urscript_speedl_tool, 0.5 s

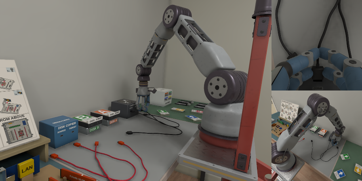R 67 293 1157, 6 100 -3, -51 0 -86, 0, tips 18 -1 146, 18 9 148, -18 17 146, -18 -14 146. Base. Camera 346, 1 15 99, 100 -6 0

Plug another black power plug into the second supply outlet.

speedl(in_tool([-0.019, -0.004, -0.003, -0.01, -0.08, -0.08]), a=5)
rq_move(255)
set_thumb([0.000, 0.000, 0.000])
set_index([0.000, 0.000, 0.000])
set_middle([0.000, 0.000, 0.000])
set_ring([0.000, 0.000, 0.000])
set_base([0.000, 0.000, 0.000])
